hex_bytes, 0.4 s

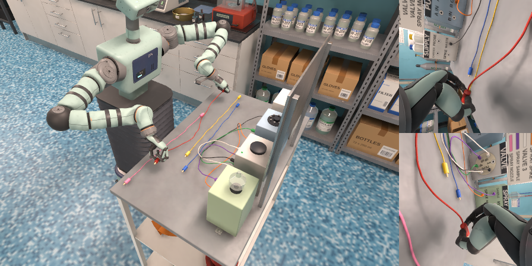R -161 810 690, -19 86 -47, 93 0 -37, 3, tips 15 28 90, 15 49 91, 5 38 53. L 151 809 1208, 30 86 40, -80 0 60, 3, tips 15 -28 90, 16 -49 91, 6 -38 52. Base. Camera 864, 1 68 73, 100 -1 0

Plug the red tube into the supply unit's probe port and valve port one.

7E899F63167B816531FFF8008008008067F37FF80080080081B655621992819AD7FFF8047DC7FF8058277F4800800800800800800
